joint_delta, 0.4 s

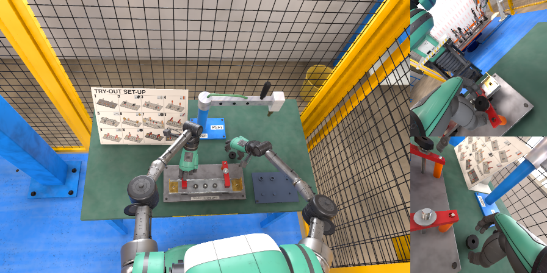R joints 57 37 -73 70 78 -42 -20, 574 -145 46, -1 0 -100, 71 71 0, 50, tips 15 14 125, 24 79 125, 6 79 125, -10 40 66, -21 39 60. L joints 75 9 -86 46 95 -113 -150, 470 97 119, 0 0 -100, 99 -16 0, 44, tips 15 -18 124, 24 -76 125, 6 -76 125, -10 -40 66, -22 -39 59. Torso joints 381. Base. Camera 35 126 1336, 44 -10 -89, -5 -100 8

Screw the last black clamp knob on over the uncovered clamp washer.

R490489500480500513485499t500502500i500499500m500499500r500500501l500500500 L500499500498500500499501t500500500i500500500m500500500r500500500l500500500 B500500500
